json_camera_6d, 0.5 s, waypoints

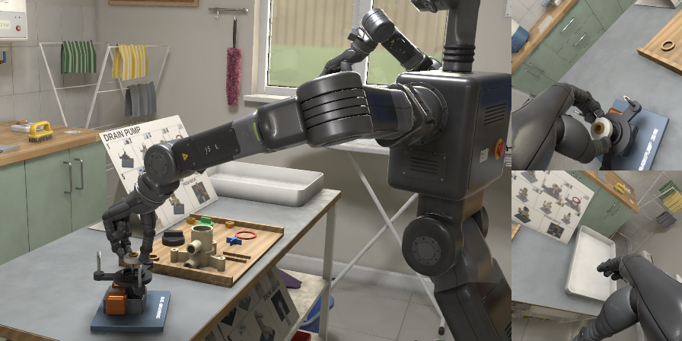R 229 -215 1676, -4 97 23, -79 -17 59, 96, tips 15 -12 123, 21 106 124, 4 106 125, -13 107 122, -28 104 102. L -228 155 1104, -4 97 23, 84 15 -52, 29, tips 16 -25 124, 23 -68 125, 7 -69 125, -10 -43 56, -22 -42 51. Base. Camera 539, 4 -97 -23
{"right": {"position": [0.229, -0.215, 1.676], "rotation": [-0.613, 0.160, -0.774, -0.790, -0.170, 0.590], "gripper": 0.096, "thumb": [0.015, -0.012, 0.123], "index": [0.021, 0.106, 0.124], "middle": [0.004, 0.106, 0.125], "ring": [-0.013, 0.107, 0.122], "little": [-0.028, 0.104, 0.102]}, "left": {"position": [-0.228, 0.155, 1.104], "rotation": [0.538, -0.178, 0.824, 0.842, 0.154, -0.516], "gripper": 0.029, "thumb": [0.016, -0.025, 0.124], "index": [0.023, -0.068, 0.125], "middle": [0.007, -0.069, 0.125], "ring": [-0.010, -0.043, 0.056], "little": [-0.022, -0.042, 0.051]}, "base": [0.000, 0.000, 0.000]}

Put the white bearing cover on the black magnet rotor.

{"right": {"position": [0.229, -0.215, 1.676], "rotation": [-0.613, 0.160, -0.774, -0.789, -0.169, 0.590], "gripper": 0.096, "thumb": [0.015, -0.012, 0.123], "index": [0.021, 0.106, 0.124], "middle": [0.004, 0.106, 0.125], "ring": [-0.013, 0.107, 0.122], "little": [-0.028, 0.104, 0.102]}, "left": {"position": [-0.229, 0.166, 1.107], "rotation": [0.538, -0.178, 0.824, 0.842, 0.155, -0.516], "gripper": 0.014, "thumb": [0.015, -0.034, 0.122], "index": [0.023, -0.064, 0.124], "middle": [0.006, -0.062, 0.123], "ring": [-0.010, -0.043, 0.056], "little": [-0.021, -0.041, 0.052]}, "base": [0.000, 0.001, 0.000]}
